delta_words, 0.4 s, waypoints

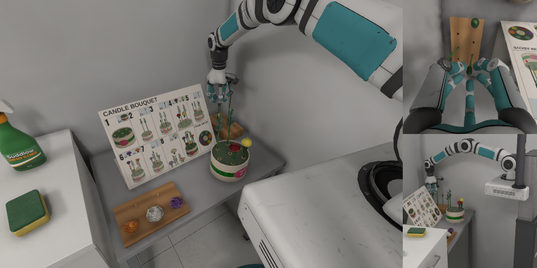R 93 445 830, 8 100 2, -96 7 26, 32, tips 0 -24 147, 22 -7 146, 14 20 147, -14 20 147, -22 -7 147. Camera 628, 1 62 78, 100 -2 0

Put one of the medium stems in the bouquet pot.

R down 19 tipaway 0 close 1t500500500i499500500m500500500r500499500l500500500
